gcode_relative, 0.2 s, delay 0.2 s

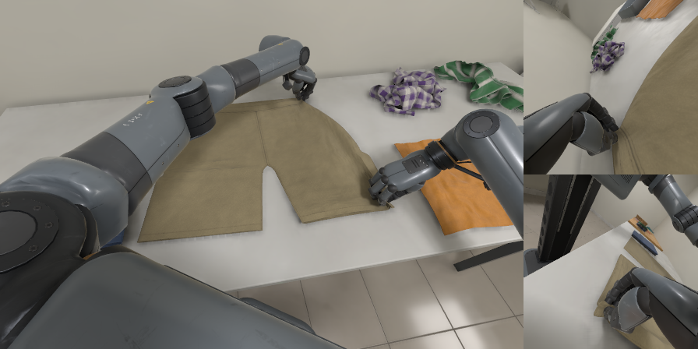R 491 -155 816, -1 2 -100, -52 85 2, 0, tips 18 42 121, 24 57 123, 6 59 124, -13 55 121. L 808 156 819, 19 9 -98, -67 74 -6, 0, tips 16 -43 122, 24 -56 125, 6 -55 125, -13 -49 121. Base. Head 22 54. Camera 116 27 1310, 54 22 -81, 37 -93 0

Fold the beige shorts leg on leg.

T1 G91 G1 X-2.0 Y3.4 Z25.0 A0.1 B0.1 C-0.5 S0.0
T2 G91 G1 X-1.2 Y2.6 Z14.6 A0.2 B-0.4 C-0.5 S0.0
T2 M100 (thumb) -2.0 10.0 6.1
T2 M100 (index) 1.0 -4.9 3.0
T2 M100 (middle) 0.0 -3.6 1.1
